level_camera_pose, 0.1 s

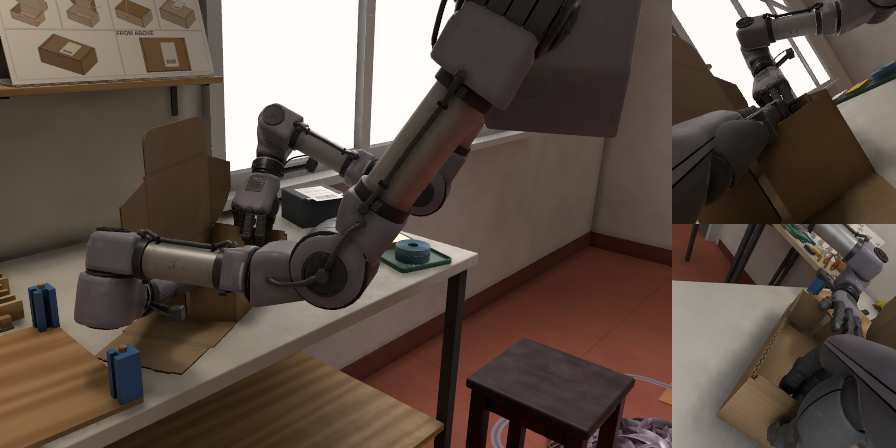R -132 420 1153, -1 100 -1, -29 -1 -96, 17, tips 15 38 124, 23 70 125, 5 71 124, -12 44 57, -28 40 51. L -221 457 949, 23 81 54, -15 57 -80, 30, tips 57 -103 74, 30 -143 97, 5 -154 102, -20 -145 97, -44 -121 87. Base. Camera 472, 1 31 95, 100 -3 0
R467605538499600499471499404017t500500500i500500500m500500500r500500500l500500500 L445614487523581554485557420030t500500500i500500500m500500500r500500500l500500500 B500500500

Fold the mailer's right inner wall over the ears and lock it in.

R468607539501600497469497405002t506536480i499486496m500490496r500498499l500500501 L446616487525581553486557419030t499500500l500499497
